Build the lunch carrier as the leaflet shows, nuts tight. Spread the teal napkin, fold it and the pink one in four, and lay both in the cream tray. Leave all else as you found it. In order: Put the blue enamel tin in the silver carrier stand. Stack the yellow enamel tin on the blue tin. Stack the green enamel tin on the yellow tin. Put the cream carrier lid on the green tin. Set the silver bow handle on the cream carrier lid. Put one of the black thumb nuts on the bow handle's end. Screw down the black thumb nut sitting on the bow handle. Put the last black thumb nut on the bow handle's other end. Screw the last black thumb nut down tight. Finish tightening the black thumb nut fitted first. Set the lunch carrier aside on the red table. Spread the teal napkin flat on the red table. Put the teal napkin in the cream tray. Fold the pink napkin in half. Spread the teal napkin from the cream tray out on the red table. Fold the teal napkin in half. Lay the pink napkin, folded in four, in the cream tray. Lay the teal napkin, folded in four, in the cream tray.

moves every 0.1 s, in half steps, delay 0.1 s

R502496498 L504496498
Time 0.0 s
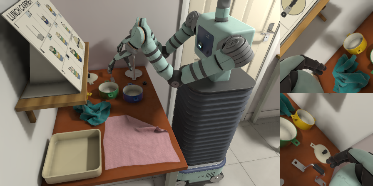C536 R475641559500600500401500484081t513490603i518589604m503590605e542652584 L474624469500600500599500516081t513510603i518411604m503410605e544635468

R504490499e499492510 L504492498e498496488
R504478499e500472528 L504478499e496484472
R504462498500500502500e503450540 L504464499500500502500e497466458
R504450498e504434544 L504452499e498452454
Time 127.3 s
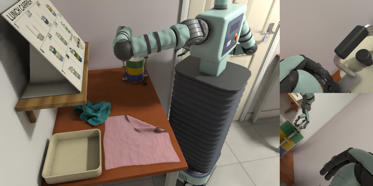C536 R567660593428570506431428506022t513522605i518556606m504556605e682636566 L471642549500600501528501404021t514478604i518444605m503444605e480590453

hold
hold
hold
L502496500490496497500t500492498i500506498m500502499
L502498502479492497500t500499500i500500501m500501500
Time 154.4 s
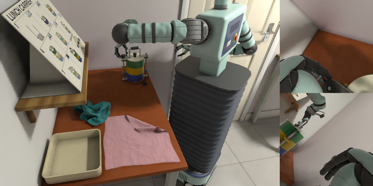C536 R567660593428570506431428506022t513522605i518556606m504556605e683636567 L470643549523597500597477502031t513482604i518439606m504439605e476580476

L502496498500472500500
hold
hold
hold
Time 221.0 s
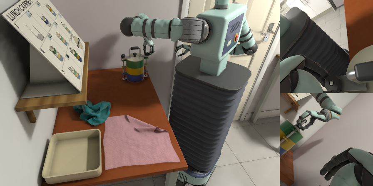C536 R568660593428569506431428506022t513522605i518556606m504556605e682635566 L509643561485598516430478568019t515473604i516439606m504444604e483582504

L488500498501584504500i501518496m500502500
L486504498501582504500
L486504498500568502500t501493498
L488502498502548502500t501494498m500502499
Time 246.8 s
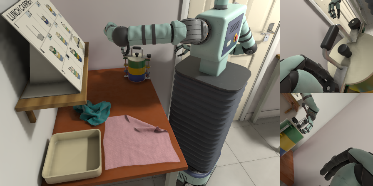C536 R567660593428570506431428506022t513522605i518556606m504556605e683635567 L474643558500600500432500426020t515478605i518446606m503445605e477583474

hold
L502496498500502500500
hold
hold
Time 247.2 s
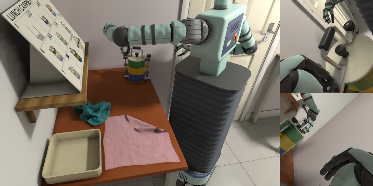C536 R567659593428570506431428506022t513522605i518556606m504556605e683635567 L474643558501600500427501431020t514477605i518446606m503445605e477584476

L502496500500498502500t499487497i499510497
L500496500500494502500t500496499i500503499m500501499
L500496500500484500500t500501500i500499500m500499500
L502496500500474500500t500501500i500499500m500499500
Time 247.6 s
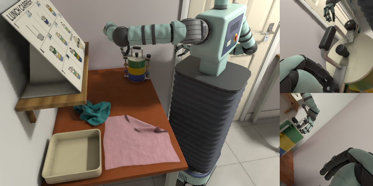C536 R567659593428570506431428506022t513522605i518556606m504556605e683635567 L474643558500600500430500429021t514478605i518445606m503444605e477584476

L502498500500456500500t500501500i500498500m500498500e497478474
L500498500500440500500t500502500i500498500m500497500
L500496498500432500500t500505500i500493500m500495500
L502496498500432500500t500504500i500493499
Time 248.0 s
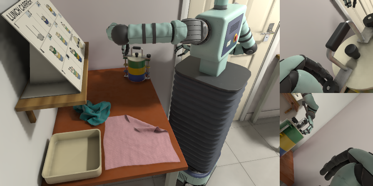C536 R567660593428570506431428506022t513522605i518556606m504556605e683636567 L474643558500600500455500411025t514480605i518443606m503442605e476580471

L502498500500432500500t499502500i499495499m500498500
L502498502500432500500i500499499
L502496502500432500500i500501500
L502494500502434500500i500502500
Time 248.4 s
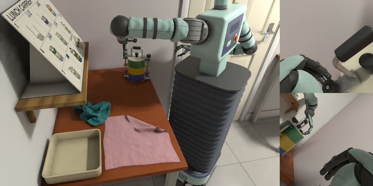C536 R567660593428570506431428506022t513522605i518556606m504556605e683636567 L474643558500600499511499401033t513483605i518437605m503439605e477570468

L500494500502444500500
L500496500502460500500
L500496500500478500500
hold
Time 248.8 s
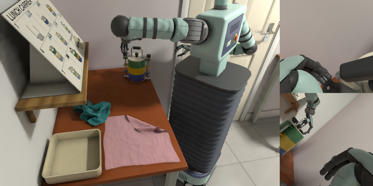C536 R567660593428570506431428506022t513522605i518556606m504556605e683636567 L474643559501600500546500411032t513483605i518439605m503439605e477570469

hold
hold
hold
Le499526492
Le500544484
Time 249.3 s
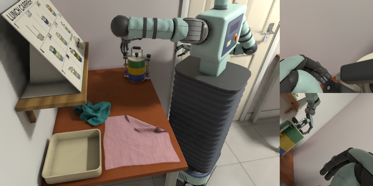C536 R567659593428570506431428506022t513522605i518556606m504556605e683635567 L474643559500600500547500412032t513483605i518439605m503439605e477570470

Le500546486
Le501532492
hold
hold
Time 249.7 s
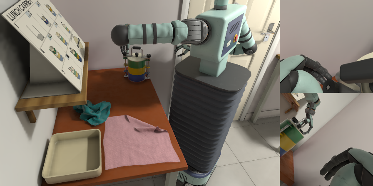C536 R567660593428570506431428506022t513522605i518556606m504556605e683636567 L473643558501600500547499412032t513483605i518439605m503439605e477579467

hold
L502496500502502502500t500495500i500504500m500504500
L502496500502506502500t500494500i500505500m500506500
L502498498500512500500t500494500i500505500
L502498498500518500500t500499500i500505500m500506500
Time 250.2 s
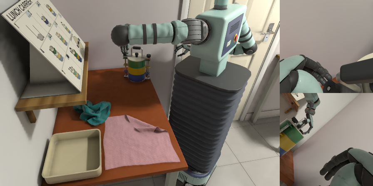C536 R567660593428570506431428506022t513522605i518556606m504556605e683636567 L474643559500600501545501411027t513481605i518441605m503441606e477579466

L502496500500530500500t500498499i500501499m500501499
L502498498500542500500t500492498i500505499m501502499
L501498496500556500500t500485496i500508498m501504498
L501496496500566500500t500483495i500509497m501505498
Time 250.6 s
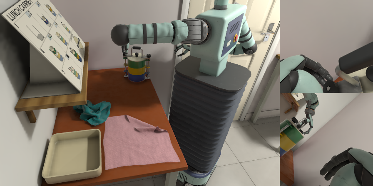C536 R567660593428570506431428506022t513522605i518556606m504556605e683636567 L474643559500600500524500403023t514479605i518444605m503444605e477578465

L500496498500570500500t499484495i499509497m500506498
L500496498500572500500
L502496498500574500500
L502494500502572500500t497486496
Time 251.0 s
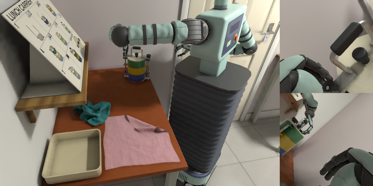C536 R567659593428570506431428506022t513522605i518556606m504556605e683636567 L474643558500600500473500404019t515476604i518445605m503444605e477581467

L502494500502558500500
L504494498500542500500
L504494498498524500500
Lt496488496i500508498
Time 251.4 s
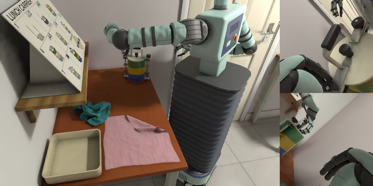C536 R567660593428570506431428506022t513522605i518556606m504556605e683635567 L474643558500600501435501424019t515476604i517445605m503444605e477587474

Lt496486496i500509498
hold
hold
hold
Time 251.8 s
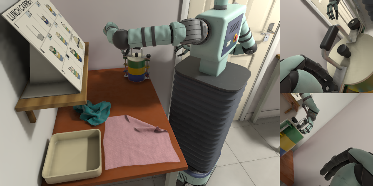C536 R567659593428570506431428506022t513522605i518556606m504556605e683635567 L474643558500600500433500426019t514476604i517445605m503444605e477587475

hold
L502494498500500502500
hold
hold
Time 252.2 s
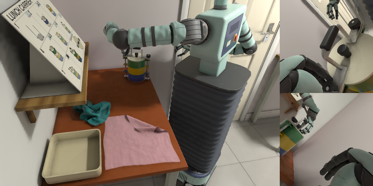C536 R567659593428570506431428506022t513522605i518556606m504556605e683635567 L474643558500600500433500426019t514476604i517445605m503444605e477587475

L502496500500498500500t497489497i500507498m501505498
L500496502500494500500t499496499i500502499m500502499
L500494502500484500500t500501500i500499500m500499500
L502494502500474500500t500501500i500498500m500498500
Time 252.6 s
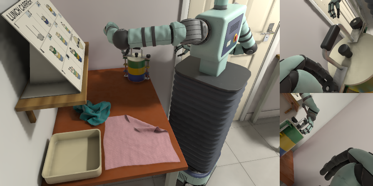C536 R567659593428570506431428506022t513522605i518556606m504556605e683635567 L474643558500600500434500424020t514477605i518445605m503444605e477587474

L500496500500456500500t500501500i500498500m500498500
L500498500500438500500t500502500i500497500m500497500
L500498500500424502500t500504500i500496500m500496500
L502498500500416502500i499496500
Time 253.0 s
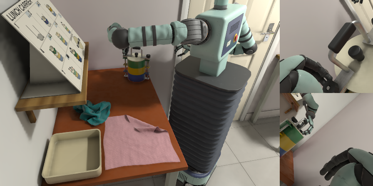C536 R567659593428570506431428506022t513522605i518556606m504556605e683635567 L473643559500600499470499405026t514480605i518441605m503441605e477583469

L504496498500414500500i499498500
L502496500502416498500t499501500i500499500m501500500
L500496502504430499500m500501500
L498494502502448502500m500501500
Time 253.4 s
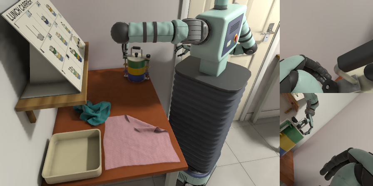C536 R567660593428570506431428506022t513522605i518556606m504556605e683636567 L474643559500600500531499405032t514482605i517439605m503438605e477576466

L498494500500472502500
hold
L502498498
hold
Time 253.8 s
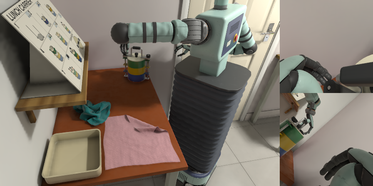C536 R567660593428570506431428506022t513522605i518556606m504556605e683636567 L473643559499600500547500412031t513483605i518439605m503439605e476577468

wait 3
L502498500
hold
L502498498
hold
hold
L502496500500502500500t500494500i500505500m500505500
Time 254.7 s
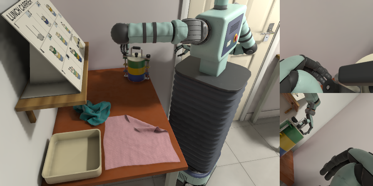C536 R567660593428570506431428506022t513522605i518556606m504556605e683636567 L473643559499600500547500412031t513483605i518439605m503439605e476577468

L500494500500506498500
L502496500500512498500i500505500m500506500
L502496498502518500500t499500500i500505500m500506500e501490494
L502496498500530500500t500496499i500502500m500501500
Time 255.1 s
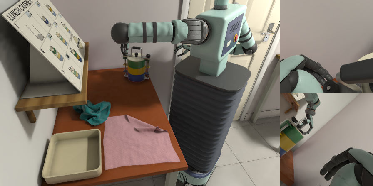C536 R567660593428570506431428506022t513522605i518556606m504556605e683636567 L473643559500600500541500409024t513479605i518443605m503443606e477577468

L504498498500542500500t500490497i500506498m501503498
L504498498500552500500t501483495i500509497m501504497
L502496498500558500500t501483495i500510497m501506497
L502496498502560502500t499490497i500506498m500505498
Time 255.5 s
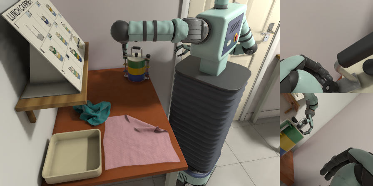C536 R567660593428570506431428506022t513522605i518556606m504556605e682635566 L473643559501600500514500401021t514477604i518444605m503443605e477575467

L502496500502560502500t498489497i499507498
L502496498500550500500t496490497
L502494498500536500500
L502494498500520500500t495488497i500508498
